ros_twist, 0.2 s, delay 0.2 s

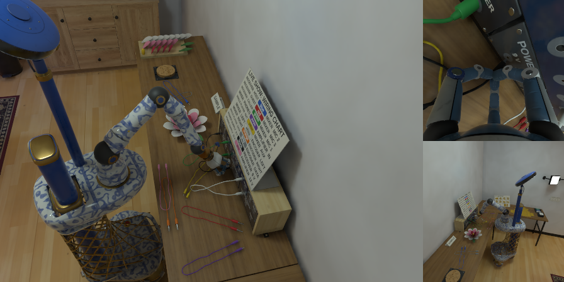R 608 -164 47, 57 -22 -79, 5 -95 30, 0, tips 0 -9 134, 5 3 130, -7 7 134. Base. Camera -65 -997 1430, 38 56 -74, 86 -52 5

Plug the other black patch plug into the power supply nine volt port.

twist: {linear: {x: 0.012, y: -0.008, z: -0.002}, angular: {x: 0.00, y: 0.00, z: 0.00}}
gripper: {position: 0.000}
thumb: {thumb_x: 0.000, thumb_y: 0.000, thumb_z: 0.000}
index: {index_x: 0.000, index_y: 0.000, index_z: 0.000}
middle: {middle_x: 0.000, middle_y: 0.000, middle_z: 0.000}
cmd_vel: {linear: {x: 0.000, y: 0.000}, angular: {z: 0.00}}
